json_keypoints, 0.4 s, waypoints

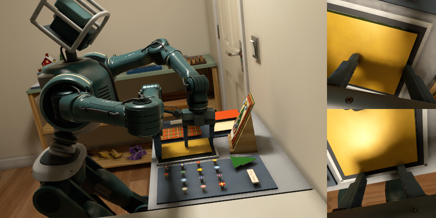R 292 -119 21, -4 2 -100, 0 -100 -2, 54. L 436 -119 25, -10 -1 -100, 100 0 -10, 77. Base. Camera 388 -1293 535, -5 95 -30, 99 0 -15
{"right": {"points": [296.2, -121.7, 141.4, 291.8, -82.4, 22.2, 292.0, -156.5, 20.8]}, "left": {"points": [447.3, -118.1, 144.7, 483.6, -118.6, 20.5, 387.4, -118.8, 30.1]}, "base": [0.0, 0.0, 0.000]}

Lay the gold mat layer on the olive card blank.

{"right": {"points": [295.2, -122.0, 140.4, 293.0, -82.9, 21.1, 292.8, -156.7, 19.8]}, "left": {"points": [447.8, -119.3, 141.8, 481.1, -120.0, 17.1, 386.7, -119.6, 28.1]}, "base": [-0.1, 0.2, 0.000]}
